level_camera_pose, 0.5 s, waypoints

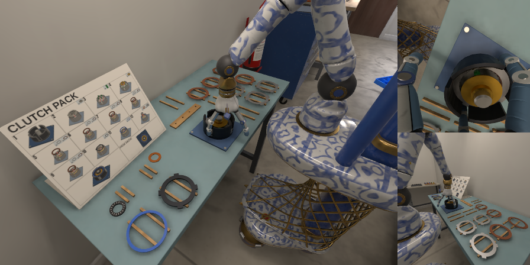R 111 562 622, 7 100 -6, -81 9 57, 142, tips 0 -88 143, 70 38 145, -70 39 145. Base. Camera 604, 0 69 72, 100 0 0
R528640406507600494419509557142t500500500i500500500m500500500 B500500500

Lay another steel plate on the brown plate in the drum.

R528636405507600494419509558142t500496498i509507497m493504498
